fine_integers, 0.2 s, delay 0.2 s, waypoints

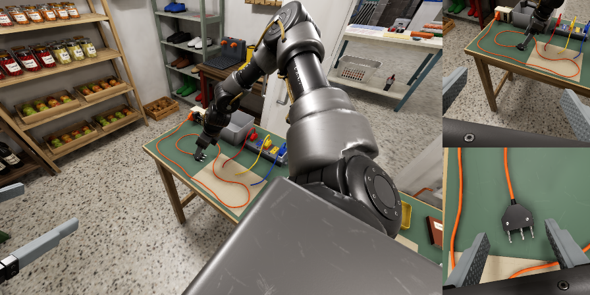R 535 -437 67, 38 11 -92, 28 -96 -1, 66. L 410 17 347, 32 -82 -47, -95 -27 -18, 110. Camera 103 -63 613, 47 -55 -69, -76 -65 0
53544,-43660,6745,-29887,-4223,-6102,6600,41036,1744,34748,17888,-15097,12370,11000

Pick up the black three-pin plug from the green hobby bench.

54086,-43516,4345,-29986,-4278,-6228,6600,41096,1783,34727,17907,-15075,12379,11000
